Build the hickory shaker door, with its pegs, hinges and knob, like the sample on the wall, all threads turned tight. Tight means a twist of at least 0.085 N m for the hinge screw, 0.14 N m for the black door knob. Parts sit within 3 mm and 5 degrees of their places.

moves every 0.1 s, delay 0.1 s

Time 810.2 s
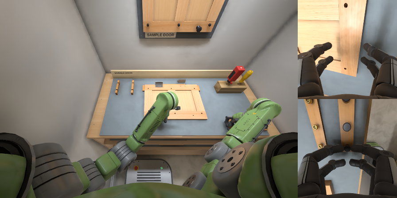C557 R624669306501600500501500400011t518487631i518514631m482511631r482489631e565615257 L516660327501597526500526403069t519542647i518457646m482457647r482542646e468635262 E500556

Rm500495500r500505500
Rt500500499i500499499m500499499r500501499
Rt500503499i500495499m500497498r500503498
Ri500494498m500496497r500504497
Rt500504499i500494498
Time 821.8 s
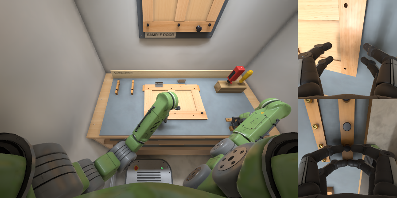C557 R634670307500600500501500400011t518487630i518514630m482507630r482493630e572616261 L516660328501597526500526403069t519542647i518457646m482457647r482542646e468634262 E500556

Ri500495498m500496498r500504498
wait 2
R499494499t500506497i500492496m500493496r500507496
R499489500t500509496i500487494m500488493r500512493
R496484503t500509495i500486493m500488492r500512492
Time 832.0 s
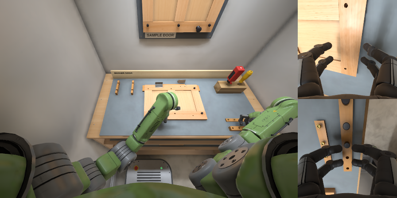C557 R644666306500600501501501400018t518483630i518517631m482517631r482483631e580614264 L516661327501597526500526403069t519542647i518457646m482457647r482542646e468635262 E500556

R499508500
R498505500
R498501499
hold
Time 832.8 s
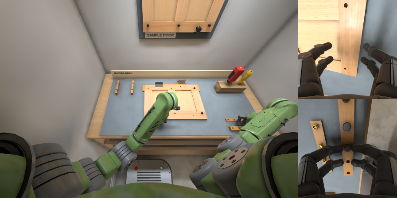C557 R644670307500600500500500400013t518486630i518515631m482515631r482484631e580615264 L516661327501597526500526403069t519542647i518457646m482457647r482542646e468635262 E500556

Rt500498500i500500499m500495500
Rm500495500
Rm500495500
Rm500495500
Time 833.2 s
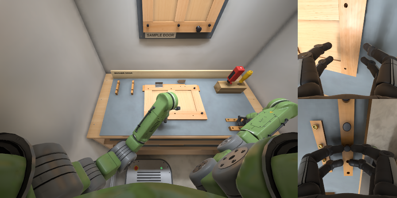C557 R644670307500600500500500400013t518486630i518514630m482509630r482483631e580615264 L516661327501597526500526403069t519542647i518457646m482457647r482542646e468635262 E500556

Rt500502499i500497499m500498498r500503498
Rt500504498i500495498m500497497r500506497
hold
Ri500495498r500506498
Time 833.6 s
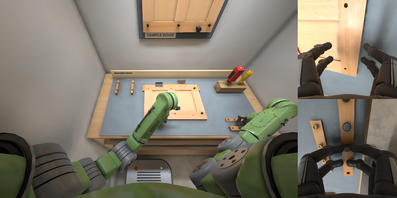C557 R644670307500600500500500400011t518486630i518513630m482505629r482483630e580615264 L516661327501597526500526403069t519542647i518457646m482457647r482542646e468635262 E500556

Rm500499500
hold
Rt500502499
R499498498t500503499i500494498m500499499r500507497 L497499499
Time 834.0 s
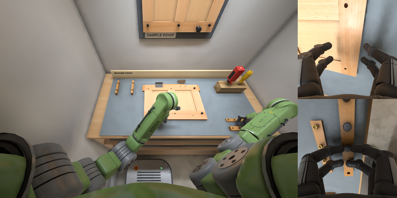C557 R644670307500600500500500400010t518487630i518513630m482503628r482484630e580615264 L516661327501597526500526403069t519542647i518457646m482457647r482542646e468635262 E500556

R499494498t500506497i500490495m500495496r500511494 L490498502499500500500
R498489499t500508496i500487493m500492495r500515492 L480497506498500500500
R495483500i500487493r500511494 L467496511497500500500
R490481502t501510496i500486493m500492496r500510496 L457494515496500500500
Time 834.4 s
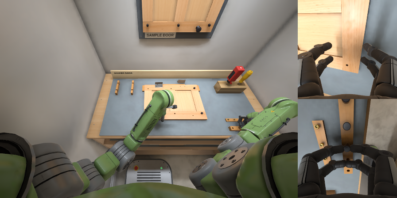C557 R643668307500600500500500400009t518487630i518512629m482502626r482490627e579614264 L512660329500597525500525403069t519542647i518457646m482457647r482542646e466635262 E500556

R475486508 L451494518495500500500
R461493513t500509495m500491495 L449494519495500500500
R453496516i500485492r500509495 L449494519495500501500
R451496517 L449493519495500501500
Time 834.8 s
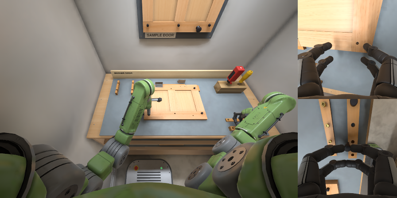C557 R631662311501600500500500400008t518488630i518513630m482502628r482491628e573614263 L489658337501599517500517401069t519542647i518457646m482457647r482542646e460633265 E500556

R450497516 L449493518495500501500
R450497516 L449493518495500501500
R449497515 L449493519495500501500
R449498514 L449493519496500501500
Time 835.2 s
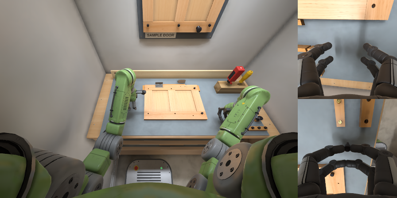C557 R610661318501600500500500400008t518488630i518513630m482502628r482491628e563616261 L468655345501600508500508400069t519542647i518457646m482457647r482542646e454627271 E500556

R448499514 L451493518496499501500
R448499513 L455494516496499501500
R448499512 L464495512497500501500
R449499511 L475496508498500501500
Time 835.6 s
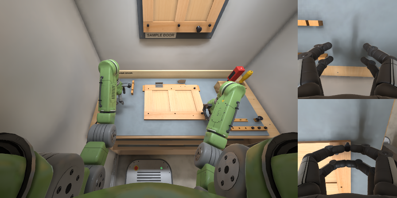C557 R587661324501600500500500400008t518488630i518513630m482502628r482491628e555617257 L447653353500600501500501400069t519542647i518457646m482457647r482542646e448620280 E500556

R449500510 L487497504
R449500510 L496498500500500500500
R448500508
R448499506
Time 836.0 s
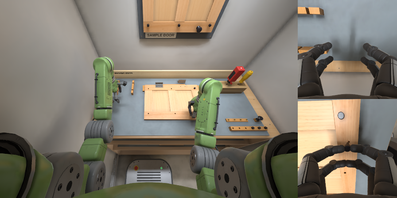C557 R565661329501600500500500400008t518488630i518513630m482502628r482491628e550619256 L442652355500600500500500400069t519542647i518457646m482457647r482542646e446617283 E500556

R448499504
R449499502
R455500501
R463501501
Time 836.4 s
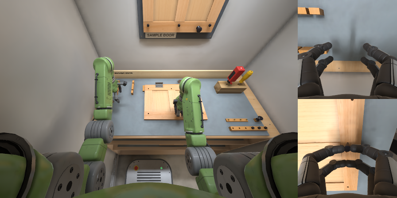C557 R545661331501600500500500400008t518488630i518513630m482502628r482491628e546620257 L443652355500600500500500400069t519542647i518457646m482457647r482542646e446617283 E500556

R477504500
R491508499
R498506499
hold
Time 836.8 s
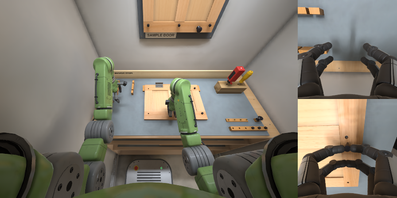C557 R534663331501600500500500400008t518488630i518513630m482502628r482491628e544622258 L443652355500600500500500400069t519542647i518457646m482457647r482542646e446617283 E500556

hold
hold
hold
R501500499
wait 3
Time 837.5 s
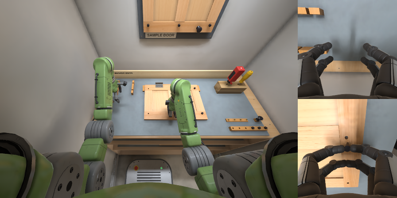C557 R534664331500600500500500400008t518488630i518513630m482502628r482491628e544623258 L443652355500600500500500400069t518542647i518457646m482457647r482542646e446617283 E500556

R503501500t501513492i500479486m500485490r500515490
R506503501t501514490i500477484m500483487r500517488
R508503501t500516490i500475483m500482487r500519488
R507503501
R504503500
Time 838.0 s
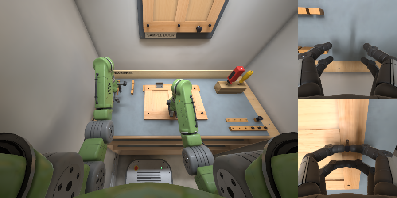C557 R536665331500600500500500400007t519489630i518512630m482502628r482491628e545623258 L443652355500600500500500400069t519542647i518457646m482457647r482542646e446617283 E500556

R501503499
R500502499
R499501499
hold
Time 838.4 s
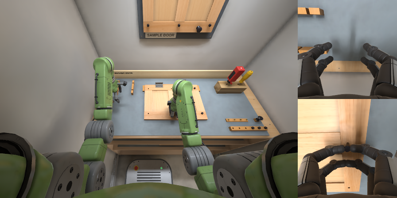C557 R537666332500600500500500400007t518489630i518512630m482502628r482491628e545624258 L443652355500600500500500400069t519542647i518457646m482457647r482542646e446617283 E500556

R501500498
hold
R502500499
R502500500
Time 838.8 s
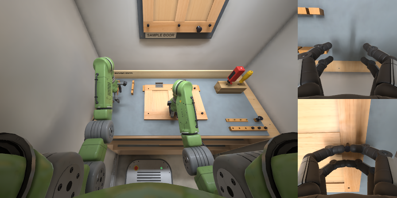C557 R537666332500600500500500400007t518489630i518512630m482502628r482491628e545624257 L443652355500600500500500400069t519542647i518457646m482457647r482542646e446617283 E500556

R501501501
R500501501
R499501500
R500502500
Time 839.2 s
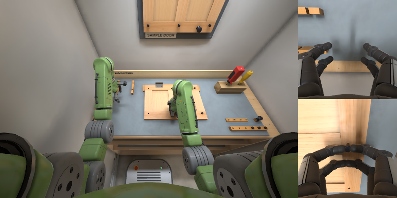C557 R537666332500600500500500400007t518489630i518512630m482502628r482491628e545624258 L443652355500600500500500400069t519542647i518457646m482457647r482542646e446617283 E500556

R500503499t500511493i500481489m500486490r500514491
Rt500504498i500492497m500495497r500505497
R500503499t500499500i500500501m500500501r500500501
Rt500499500i500501500m500501500r500499500
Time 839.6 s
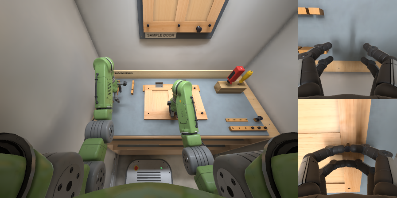C557 R537667332500600500500500400007t518489630i518512630m482502628r482491628e545625258 L443652355500600500500500400069t519542647i518457646m482457647r482542646e446617283 E500556

Rt500498500i500501500m500502500r500499499
Rt500498500i500501500m500502499r500498499
Rt500494500i500505500m500507500r500495499
Ri500506500m500513501r500494501
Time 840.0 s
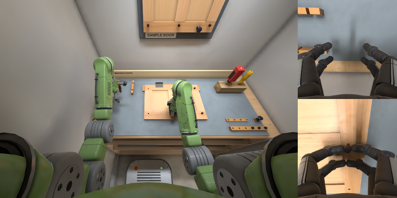C557 R537667332500600500500500400013t518486630i518515630m482504628r482489629e545625258 L443652355500600500500500400069t519542647i518457646m482457647r482542646e446617283 E500556

Rt500497501m500512502
Ri500501501r500497502
R500498499i500498500
R500491499
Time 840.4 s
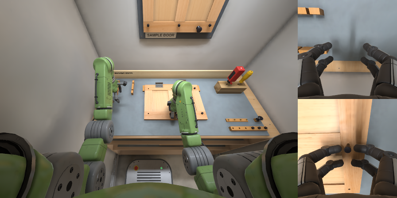C557 R537667332500600500500500400023t518482631i518520630m482516630r482483630e545625258 L443652355500600500500500400069t519542647i518457646m482457647r482542646e446617283 E500556

R500484497
R500486491i500499500
R500494486
R501502488
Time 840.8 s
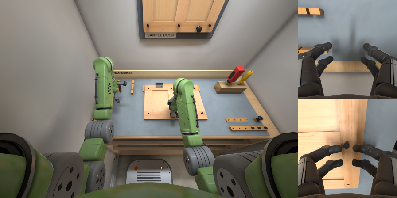C557 R537663330500600500500500400020t518482631i518518630m482517630r482483631e545622256 L443652355500600500500500400069t519542647i518457646m482457647r482542646e446617283 E500556

R500507494
R500510499
R500513500
R500517498
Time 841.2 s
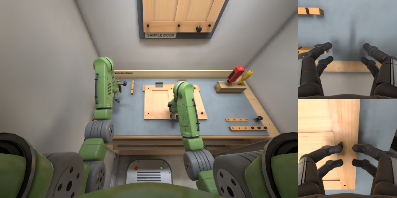C557 R537664328500600501500501400018t518484629i518518630m482517630r482483631e545624254 L443652355500600500500500400069t519542647i518457646m482457647r482542646e446617283 E500556

R500519497t500497504
R501518497t501496505
R501516497
R501513497t501495507
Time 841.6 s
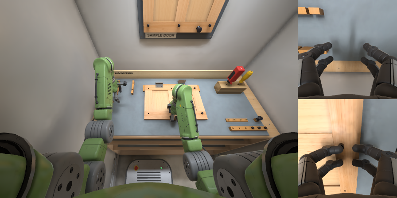C557 R537669328501600501500501400017t518485626i518518630m482517630r482483631e546627254 L443652355500600500500500400069t519542647i518457646m482457647r482542646e446617283 E500556

Rt500494508
Rt500493509
Rt500492510
R502510496t500490511
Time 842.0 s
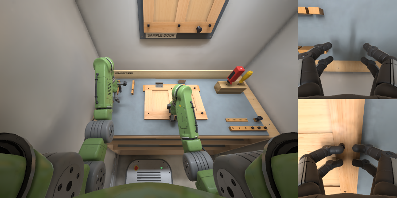C557 R537669329501600502501502400016t519486625i518518630m482517630r482483631e546627254 L443652355500600500500500400069t519542647i518457646m482457647r482542646e446617284 E500556

R501501496t500489512
R504492496t500494509i500499500r500501500
R515488496t500498502i500496499m500497499r500504499
R527488495t500502498i500499500m500500501r500501500
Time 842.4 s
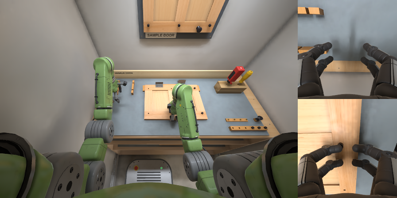C557 R538667328501600501500501400020t518481633i518518630m482517630r482483631e546626254 L443652355500600500500500400069t519542647i518457646m482457647r482542646e446617284 E500556

R539491491
R547496489m500501501
R550498489r500499500
R551499490
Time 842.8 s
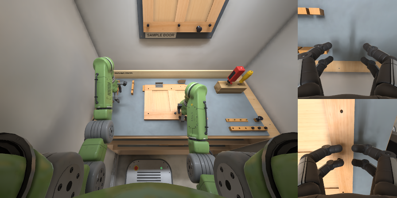C557 R553664325500600500500500400017t518483631i518516630m482517631r482484630e547623250 L443652355500600500500500400069t519542647i518457646m482457647r482542646e446617283 E500556

R551499490
R551500490
R551500490
R551499490
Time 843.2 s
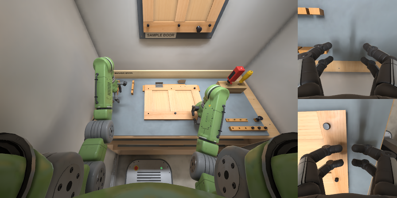C557 R573664321499600500500500400017t518483631i518516630m482517631r482484630e550621251 L443652355500600500500500400069t519542647i518457646m482457647r482542646e446617283 E500556

R551498490
R551499490
R551499490
R551499490
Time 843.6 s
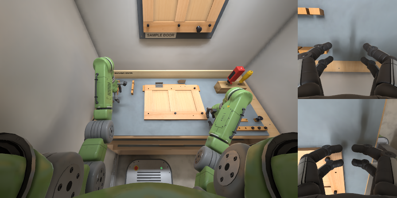C557 R598663317499600500500500400017t518483631i518516630m482517631r482484630e556619255 L443652355500600500500500400069t519542647i518457646m482457647r482542646e446617283 E500556

R551499490
R551498490
R551498490
R551498490
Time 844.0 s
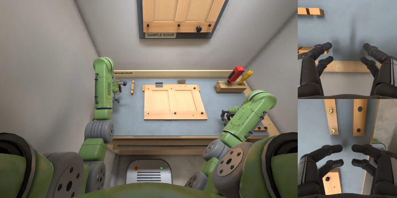C557 R620663312499600500500500400017t518483631i518516630m482517631r482484630e566617260 L442652355500600500500500400069t519542647i518457646m482457647r482542646e446617283 E500556

R551498490
R550498490
R546498491
R539499492
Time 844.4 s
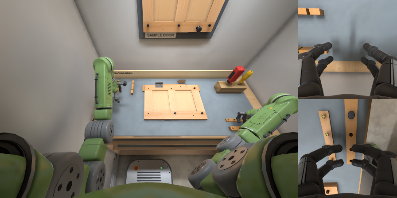C557 R642663308499600500500500400017t518483631i518516630m482517631r482484630e580613265 L442652355500600500500500400069t519542647i518457646m482457647r482542646e446617283 E500556

R525503495
R511508498
R503506500
hold
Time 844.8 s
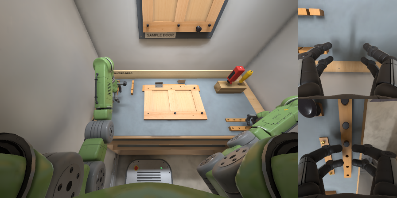C557 R654665306499600500500500400017t518483631i518516630m482517631r482484630e588611267 L442652355500600500500500400069t519542647i518457646m482457647r482542646e445617283 E500556

hold
hold
R499499499
hold
R498499499
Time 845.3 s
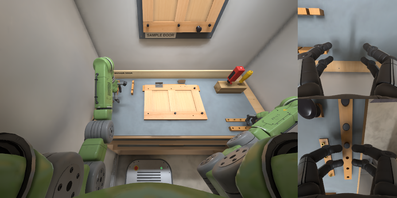C557 R654666306500600500500500400017t518483631i518516630m482517631r482484630e588611267 L442652355500600500500500400069t519542647i518457646m482457647r482542646e445617283 E500556

R497498499
hold
hold
hold
R499505500
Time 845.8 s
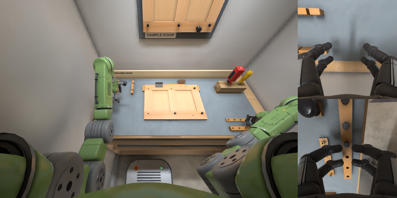C557 R654665306500600500500500400017t518483631i518516630m482517631r482484630e588611266 L442652355500600500500500400069t519542647i518457646m482457647r482542646e446617283 E500556

R499510500
R499510500
R499507499
R499504499
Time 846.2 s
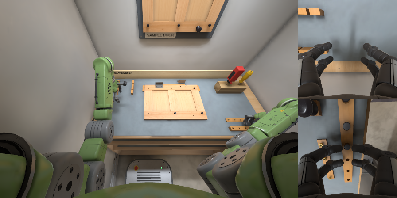C557 R654668306500600500500500400017t518483631i518516630m482517631r482484630e588613267 L442652355500600500500500400069t519542647i518457646m482457647r482542646e445617283 E500556

R499501499
hold
Rt500503500i500498500m500497500r500502500
Rt500505500i500495500m500495500r500505500
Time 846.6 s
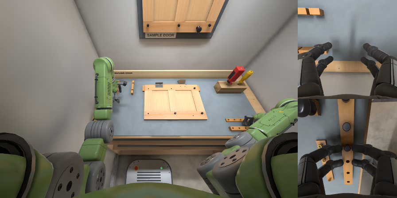C557 R654670306500600500500500400017t518483631i518516630m482517631r482484630e588613267 L442652355500600500500500400069t519542647i518457646m482457647r482542646e446617283 E500556

hold
Rt500504500i500495500m500495500r500505500
Rt500498500i500501500m500495500r500505500
Rm500495500r500505500
